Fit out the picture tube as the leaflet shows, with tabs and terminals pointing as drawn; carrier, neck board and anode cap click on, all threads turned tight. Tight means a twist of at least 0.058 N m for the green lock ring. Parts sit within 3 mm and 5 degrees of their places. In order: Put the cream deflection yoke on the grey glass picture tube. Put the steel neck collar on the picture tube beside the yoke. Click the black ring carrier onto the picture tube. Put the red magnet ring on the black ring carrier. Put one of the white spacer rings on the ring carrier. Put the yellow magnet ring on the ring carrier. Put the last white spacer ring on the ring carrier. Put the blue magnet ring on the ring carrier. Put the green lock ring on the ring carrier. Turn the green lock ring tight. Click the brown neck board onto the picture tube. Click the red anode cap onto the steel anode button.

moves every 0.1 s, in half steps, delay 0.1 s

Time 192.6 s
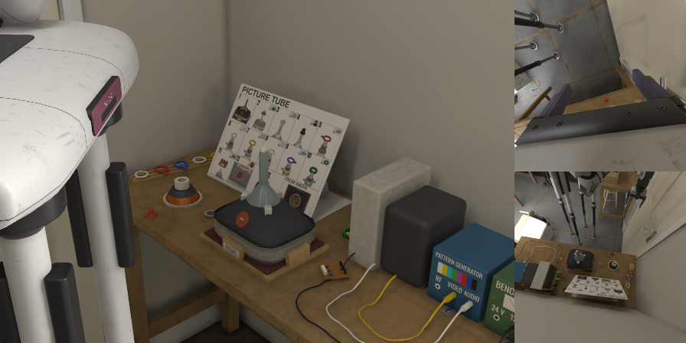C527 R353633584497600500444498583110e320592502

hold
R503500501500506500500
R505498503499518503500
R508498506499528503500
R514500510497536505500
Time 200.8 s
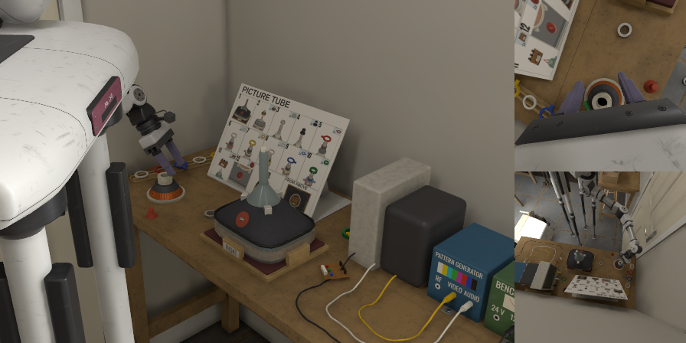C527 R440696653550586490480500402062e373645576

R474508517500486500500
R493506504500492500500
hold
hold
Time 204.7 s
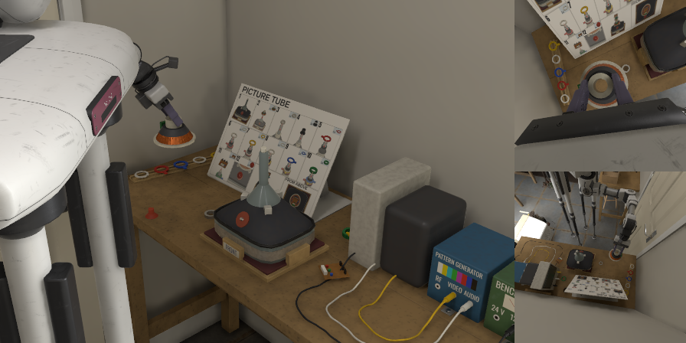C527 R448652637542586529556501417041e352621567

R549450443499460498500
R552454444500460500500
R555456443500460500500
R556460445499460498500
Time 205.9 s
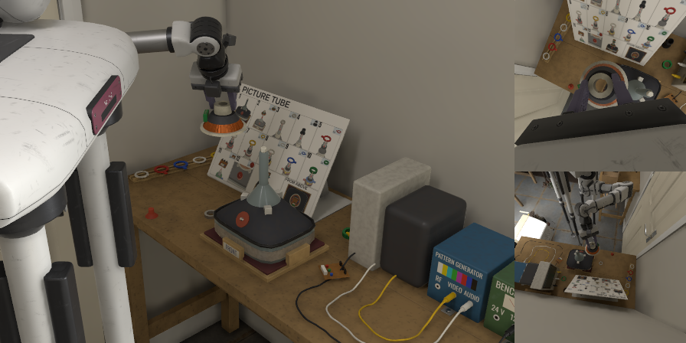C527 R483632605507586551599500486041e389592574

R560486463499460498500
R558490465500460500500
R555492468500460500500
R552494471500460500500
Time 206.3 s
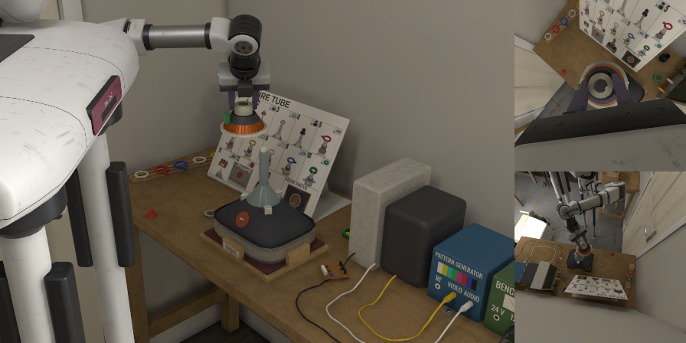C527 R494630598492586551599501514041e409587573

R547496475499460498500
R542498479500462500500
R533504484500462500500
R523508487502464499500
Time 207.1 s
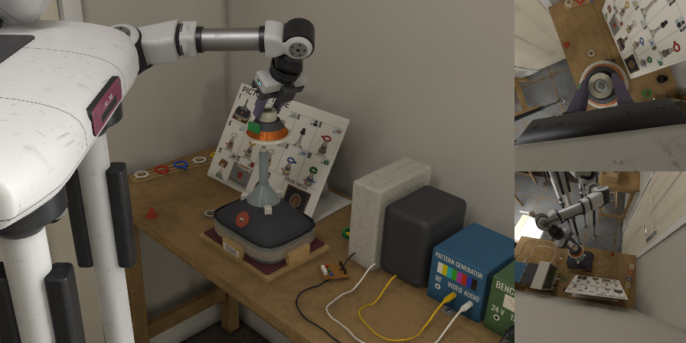C527 R505632593471586543583500555041e431588568

hold
hold
R491520490
R484540484
R486548488
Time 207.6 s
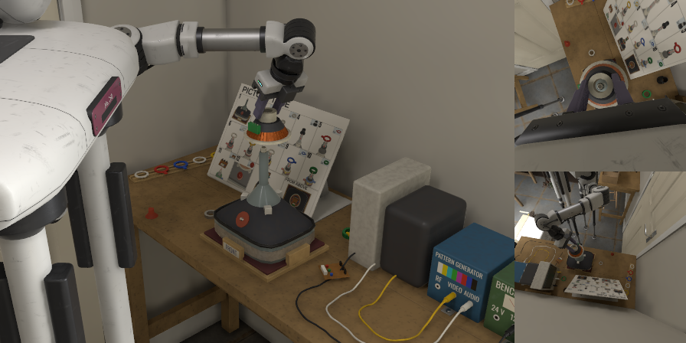C527 R503636591472586543584500555041e429589570

R492540494
R497532497
R499528498
R500532500
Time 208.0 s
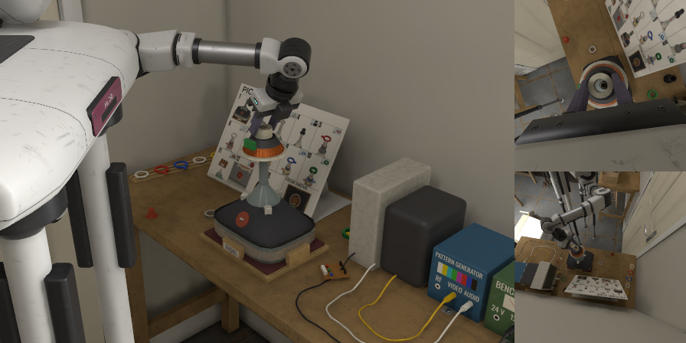C527 R502643591472586543584500555041e428592571

R500546500
R502564499
R502580499
R500586500
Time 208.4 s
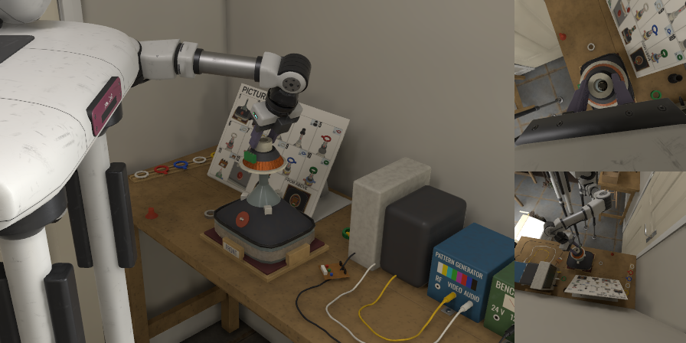C527 R502653591471586543583500555041e429597573

R500584500
R499568498
R499550498
R500528500
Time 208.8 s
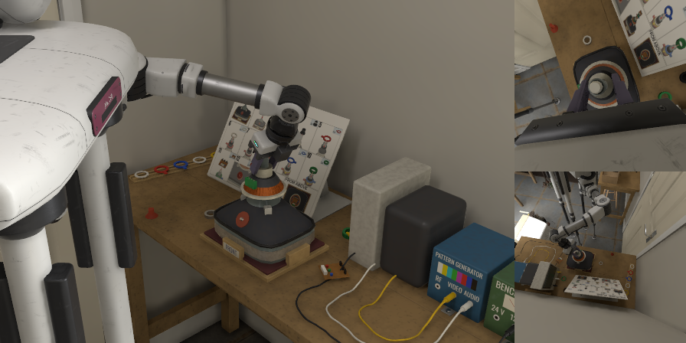C527 R502669591471586543584500555041e430604575

R500516500
hold
hold
R500504500500500500521
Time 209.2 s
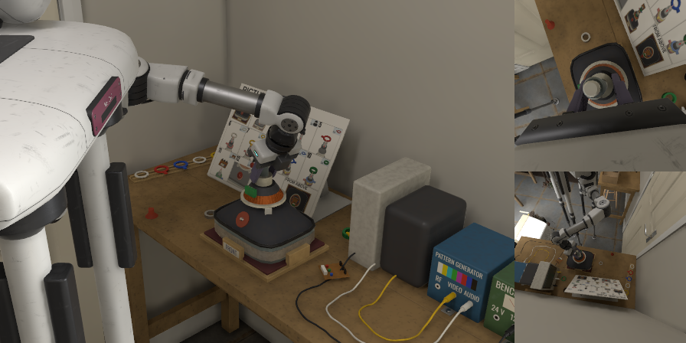C527 R502672591472586543584500555041e430605575

hold
hold
hold
hold
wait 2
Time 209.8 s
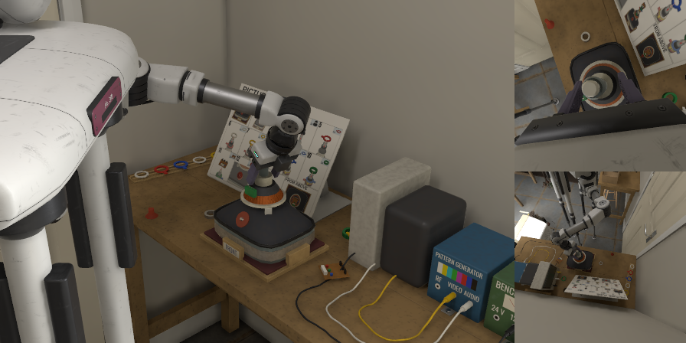C527 R502673591472586543584500555062e431606576

hold
R507476487
R514450477500504500500
R517426474502516499500
R512416484503530501500
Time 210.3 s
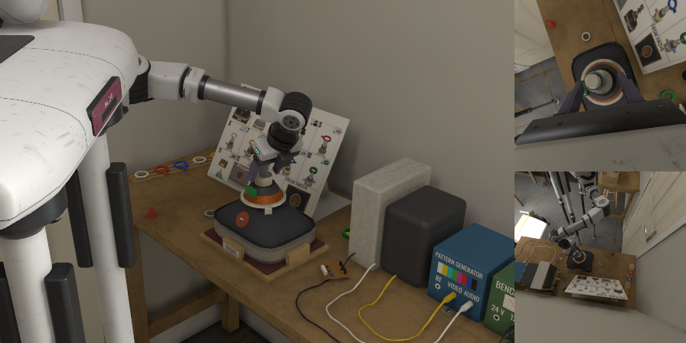C527 R504664587474585545586500551062e431601574

R497414499503538501500
R485416513503540501500
R475426527504538501500
R469436535504538501492e426472504
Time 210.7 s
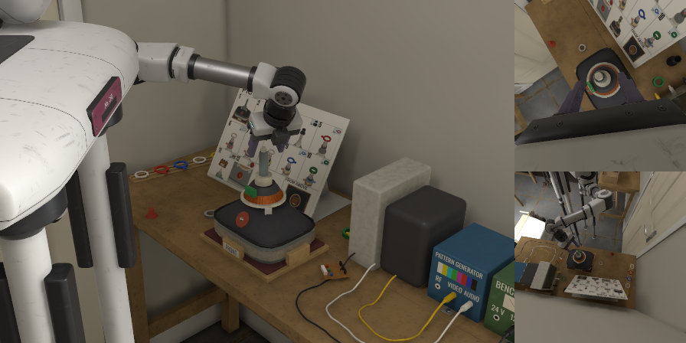C527 R503649588484585551595500530062e421591573

R461452544504540501500e415504516
R455464550504540501500e408520520
R450482555504538501500
R449496558504538501500
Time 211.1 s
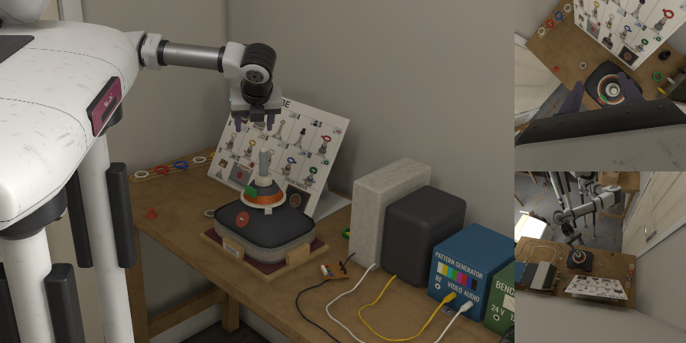C527 R495640597499583556600500503054e404593576

R447514558504540501500
R447530558504540499500
R447550558504538499500
R449566558504538499500
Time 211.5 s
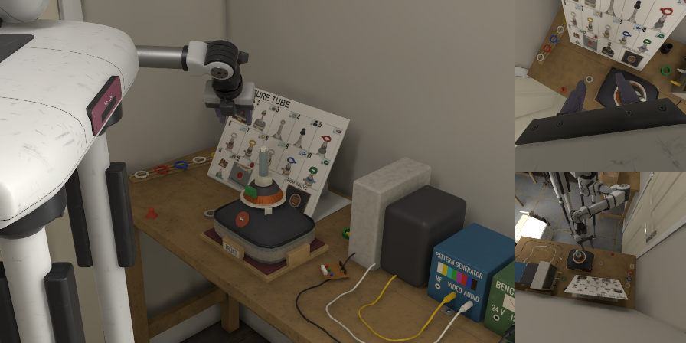C527 R485644609515581556597500475054e383599576

R453580552502536499500
R458588547502534499500
R464596539504532499500
R467602535504528499500
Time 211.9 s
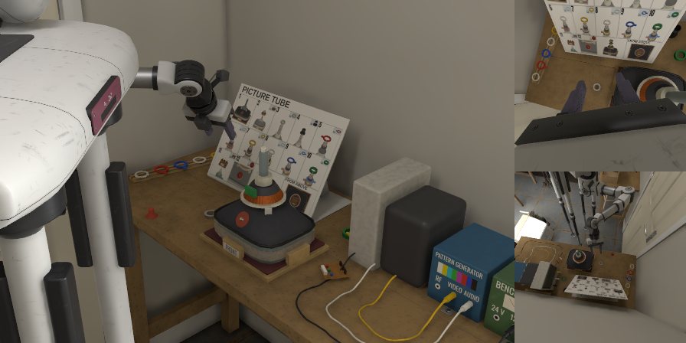C527 R475663620530580552587500450054e368612574

R474606529502526499500
R478606524501524497500
R483608518501524497500
R486610515501522497500
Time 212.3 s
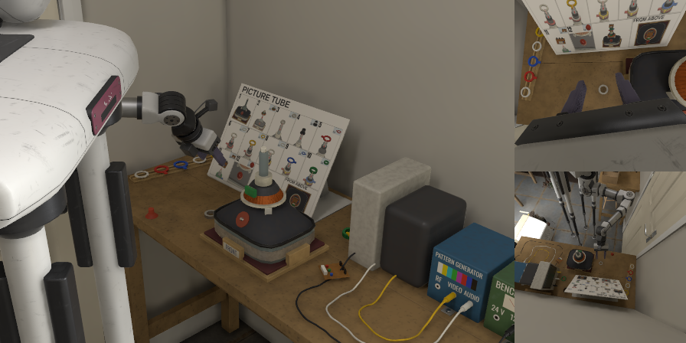C527 R470684625540579547576500435054e360627572

R491610511502520499500
R494604506502518499500e496550495
R497584503500514500500
R498558501500508500500
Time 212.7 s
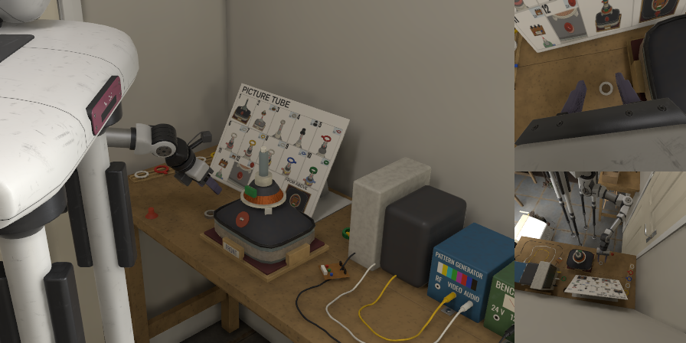C527 R468705626546578542567500426054e359637571

R502530499
hold
hold
hold
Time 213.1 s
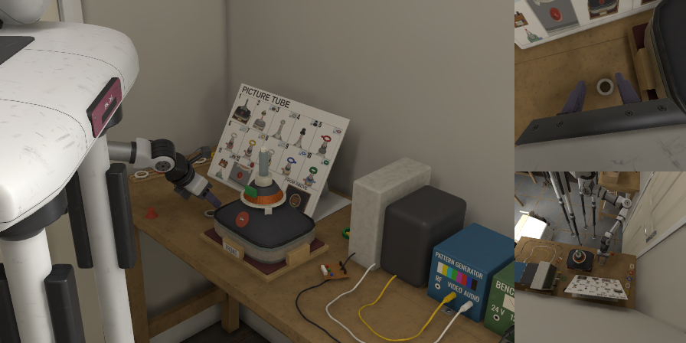C527 R468709626546578542567500425054e359640571

hold
R501520497
R503540495
R503542495
R501528497
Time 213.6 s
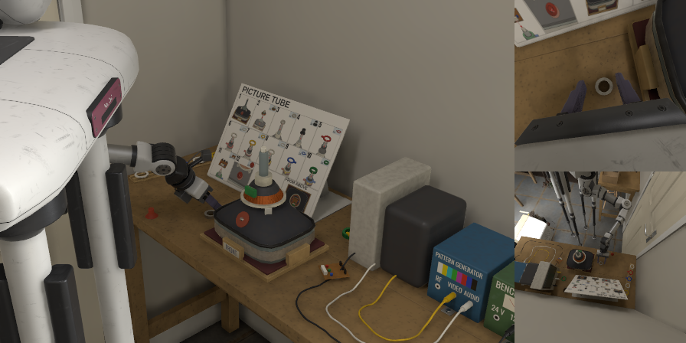C527 R469714625546578541567500425054e360644571

R500516500
R500510500
hold
R500502500
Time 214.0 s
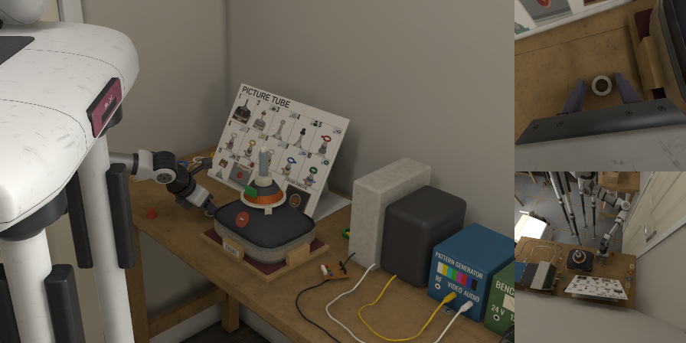C527 R469717625546578541567500425054e360645570

R500500500500500500495
hold
hold
hold
R500500500500500500495
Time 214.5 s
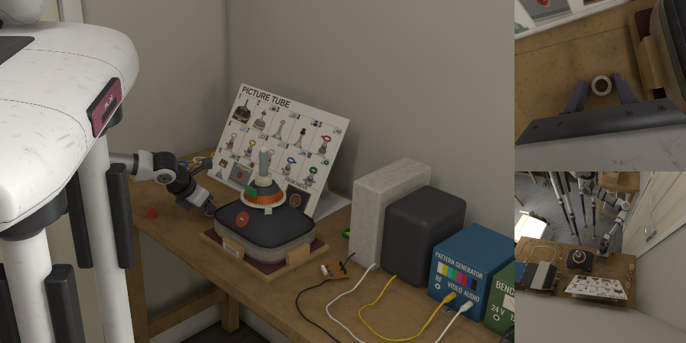C527 R469717625546578541567500425044e360645570

hold
R500500500500500500495
hold
R500500500500500500495
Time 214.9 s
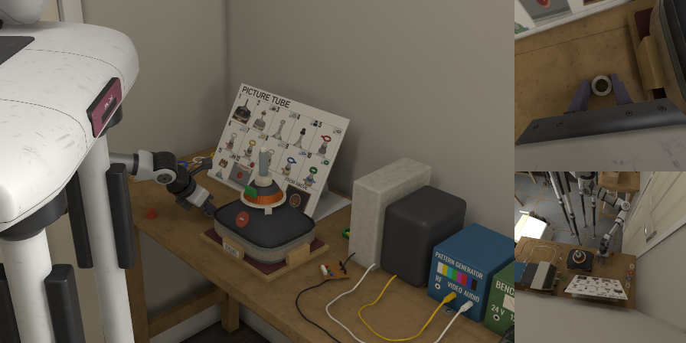C527 R469717625546578541567500425039e360645570

hold
R500500500500500500495
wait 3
R500474500
R500446500
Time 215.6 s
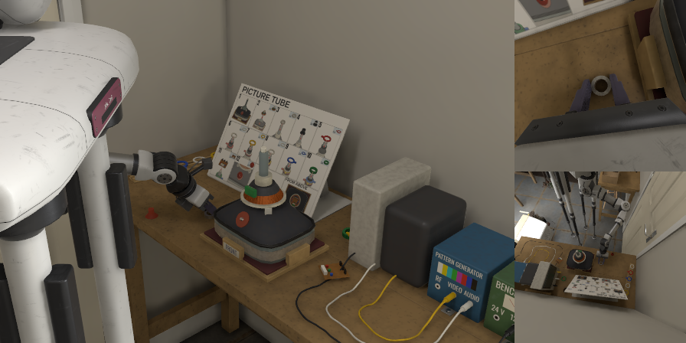C527 R469714625546578542567500425035e360645570

R502416499e491440505
R505402494500502500500
R508392491
R511390488
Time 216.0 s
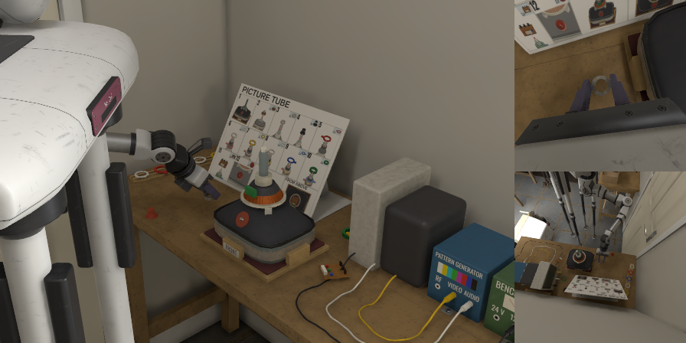C527 R470697625546578541566500425035e358632571

R517390482
R523392478
R528396470e516434503
R535400466
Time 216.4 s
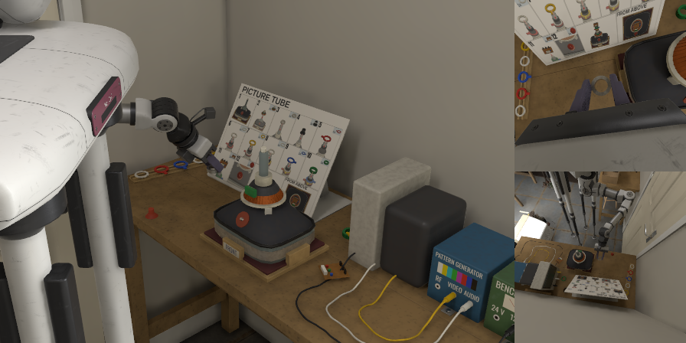C527 R474675620546578541566500425035e360620572

R543406457
R548412452
R554420445
R559428442
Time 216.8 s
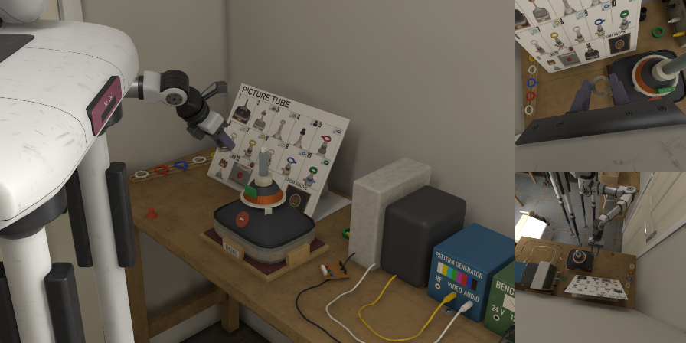C527 R483657611546578541566500425035e366609573

R566438435
R568446430
R570458428
R566472431
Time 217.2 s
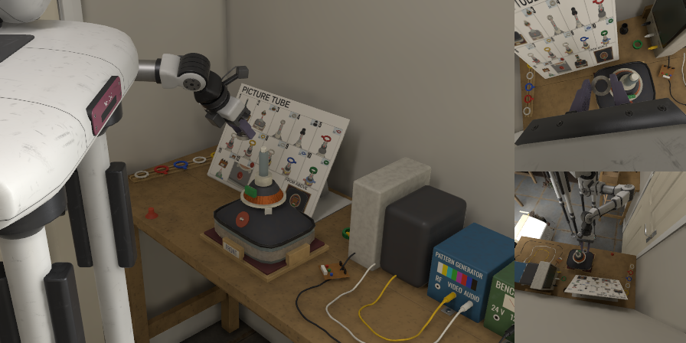C527 R498645596546578541566500425035e379600575

R553494448499500498500
R535512466
R514514485
R505506494
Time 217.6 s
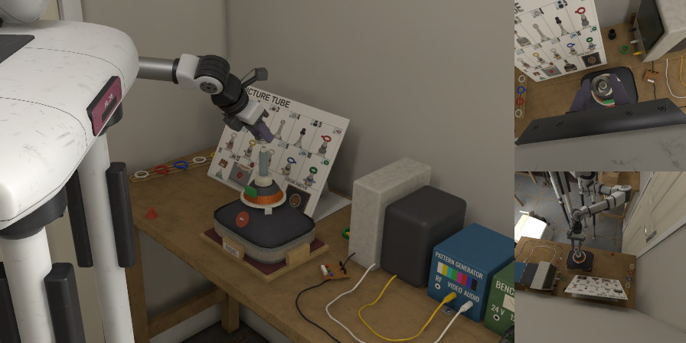C527 R505646589547578541566500425035e387599577

hold
hold
R502518506
R500532508
R502538506
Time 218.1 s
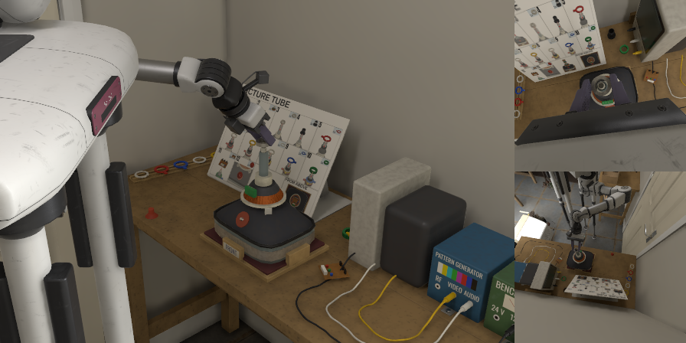C527 R505650590547578541566500425035e387601577

R501530502
R500530500
R500532500
R500542500
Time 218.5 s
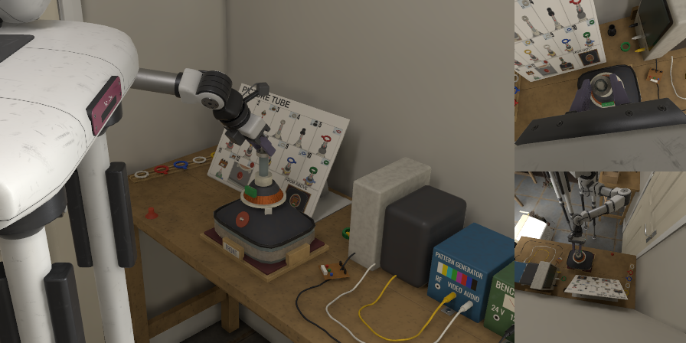C527 R505656590547578541566500425035e388604578

R500550500
R500548500
R500542500
R500528500
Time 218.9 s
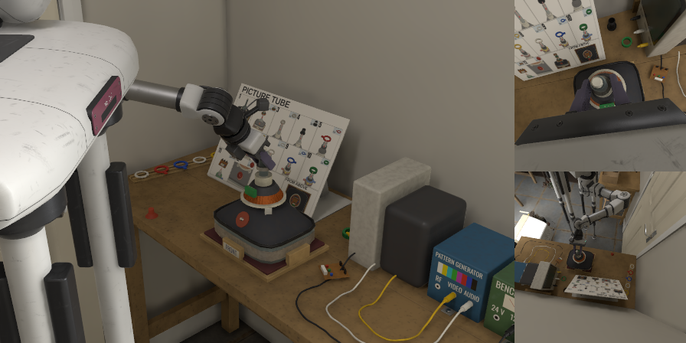C527 R505665590547578541566500425035e388609580

R500518500
Re502496499
hold
hold
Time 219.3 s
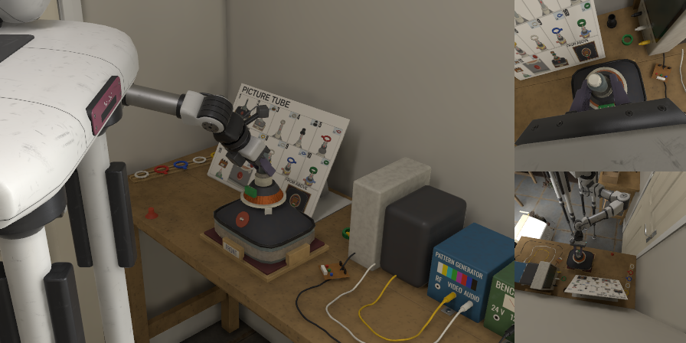C527 R505667590547578541566500425035e389609580

hold
R500502500500500500519
hold
hold
hold
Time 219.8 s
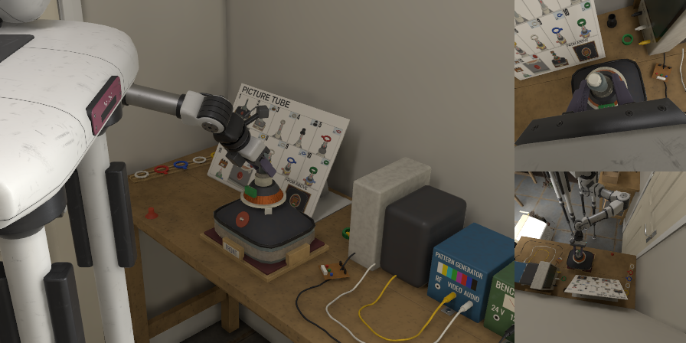C527 R505668590547578541566500425054e389609580

hold
R500498500
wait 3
R489484493
R480466483
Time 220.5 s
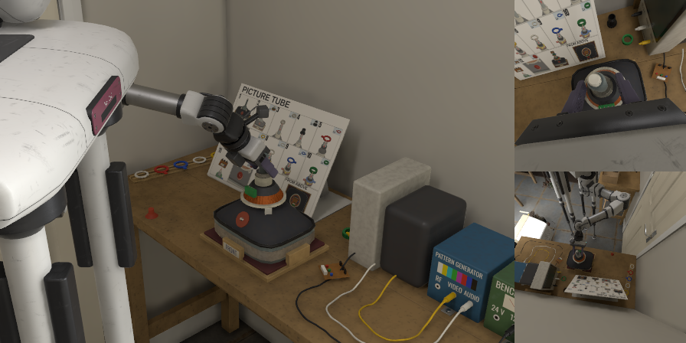C527 R504667590547578541566500425054e388608580

R474446477502498499500
R474434479503496497500
R480426483505496494500
R487426492505496494500
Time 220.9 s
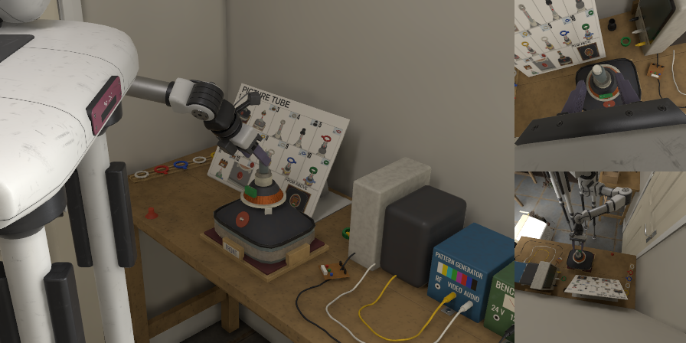C527 R499652586548576544568500427054e383602577

R495440497503496497500
R500458500504496499500
R503480501502498499500
hold
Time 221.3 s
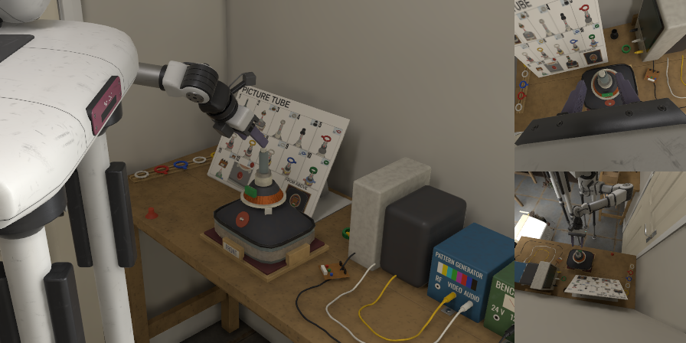C527 R499645586548574547569500428054e382597575

R500500500
R500500500
hold
R500496500e499490498
R500482500e499478498
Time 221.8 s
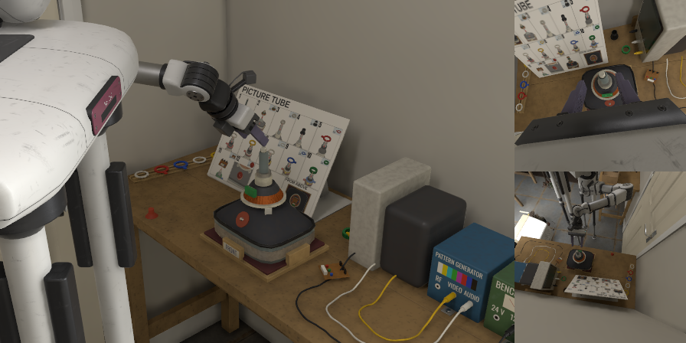C527 R499645586548575546569500428054e382597575

R500466500e499464498
R500456500e500458500
R500458500e500456500
R500470500e500466500
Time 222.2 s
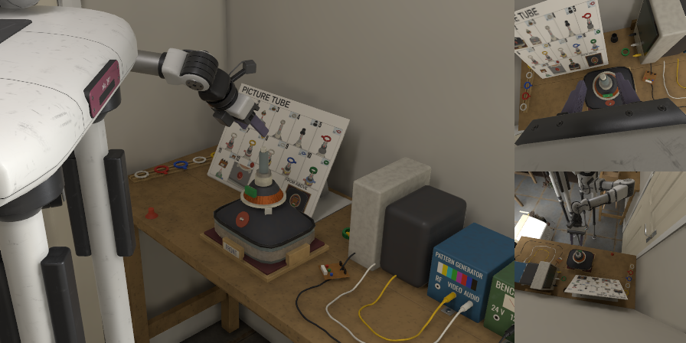C527 R499637586548574546569500428054e382589575

hold
R500498500
hold
hold
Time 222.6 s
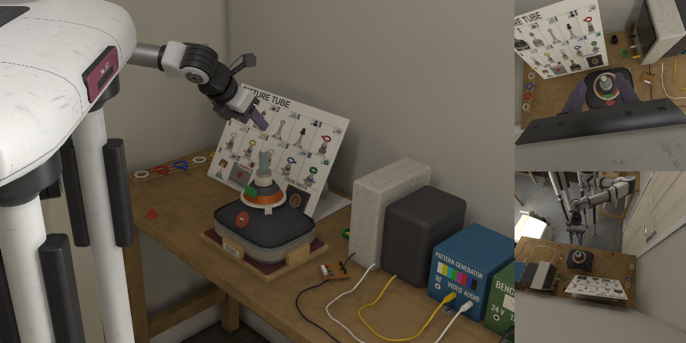C527 R499635586548575546569500428054e382587575

hold
B501501499
B504503493
B509507483
B516512471
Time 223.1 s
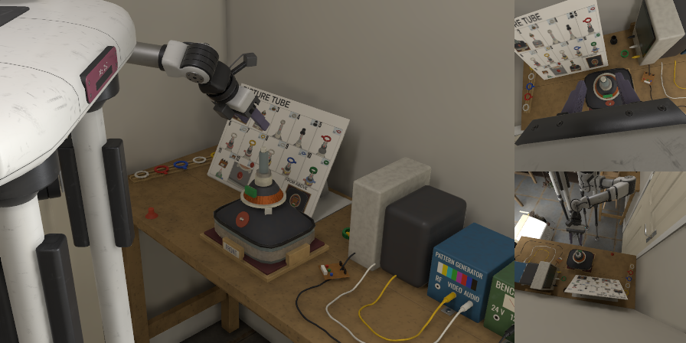C527 R502635585549574545567500426054e383587577

B522518459
B528522449
B534525440
B538528433
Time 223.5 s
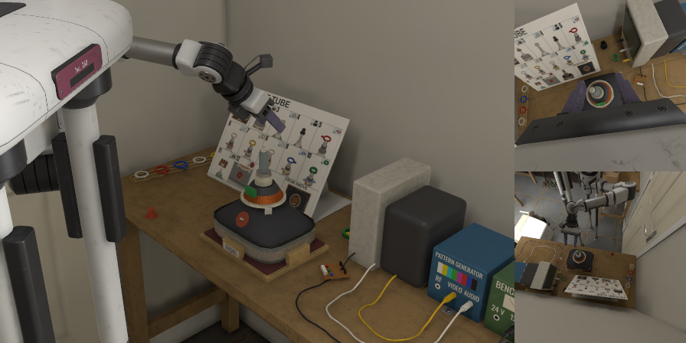C527 R513635581555574539558500418054e395587589

B542531426
B544532421
B546533418
B547533417
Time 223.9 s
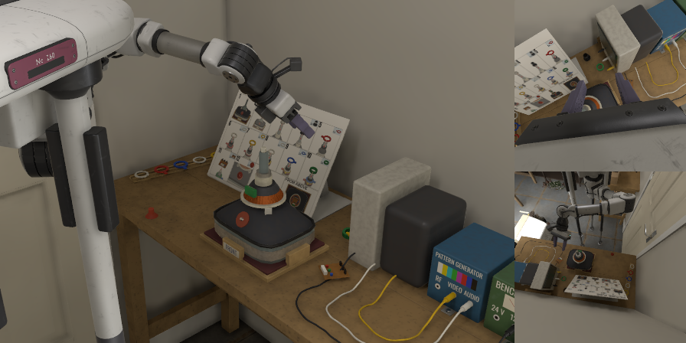C527 R531635572561574526539500408054e417587604

B547533418
B546533420
B543531423
B540529428
